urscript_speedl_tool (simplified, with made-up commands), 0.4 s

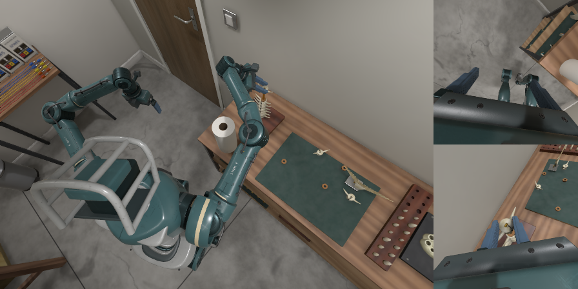R 98 770 559, 74 67 -5, -7 1 -100, 29. L -433 780 509, 0 100 0, 95 0 -30, 110. Base. Camera 1032, -13 92 37, 99 14 0

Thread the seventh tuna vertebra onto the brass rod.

right: speedl(in_tool([-0.102, 0.001, 0.092, 0.00, -0.01, 0.00]), a=5)
right: rq_move(200)
left: speedl(in_tool([0.000, 0.000, 0.000, 0.00, 0.00, 0.00]), a=5)
left: rq_move(0)
set_base([0.000, 0.000, 0.000])
